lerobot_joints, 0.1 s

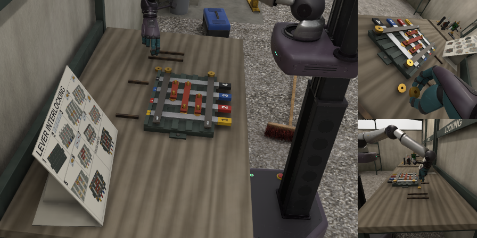R joints 25 81 -14 38 -139 -89 39, 601 -212 90, 1 -1 -100, -17 98 -1, 21, tips 15 28 124, 24 64 125, 6 64 125, -10 42 56, -22 42 51. Torso joints 843. Base. Camera 512 1410 951, -2 -80 -60, -100 -2 5
{"j1.pos": 24.6, "j2.pos": 81.2, "j3.pos": -14.1, "j4.pos": 37.7, "j5.pos": -138.8, "j6.pos": -89.2, "j7.pos": 38.9, "grip.pos": 22, "thumb_x.pos": 15.1, "thumb_y.pos": 28.4, "thumb_z.pos": 124.2, "index_x.pos": 24.4, "index_y.pos": 64.5, "index_z.pos": 125.2, "middle_x.pos": 6.1, "middle_y.pos": 63.8, "middle_z.pos": 125.3, "ring_x.pos": -9.7, "ring_y.pos": 42.0, "ring_z.pos": 56.1, "little_x.pos": -22.1, "little_y.pos": 41.9, "little_z.pos": 51.0, "t1.pos": 843.5, "forward.pos": 0.0, "left.pos": 0.0, "turn_left.pos": 0.0}

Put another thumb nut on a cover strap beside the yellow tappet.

{"j1.pos": 13.7, "j2.pos": 80.8, "j3.pos": -16.0, "j4.pos": 39.1, "j5.pos": -147.3, "j6.pos": -95.4, "j7.pos": 21.7, "grip.pos": 6, "thumb_x.pos": 17.3, "thumb_y.pos": 50.3, "thumb_z.pos": 117.2, "index_x.pos": 22.5, "index_y.pos": 53.6, "index_z.pos": 121.6, "middle_x.pos": 6.0, "middle_y.pos": 53.7, "middle_z.pos": 121.1, "ring_x.pos": -9.8, "ring_y.pos": 42.2, "ring_z.pos": 55.8, "little_x.pos": -21.6, "little_y.pos": 41.2, "little_z.pos": 51.2, "t1.pos": 843.6, "forward.pos": -0.1, "left.pos": 0.0, "turn_left.pos": 0.0}
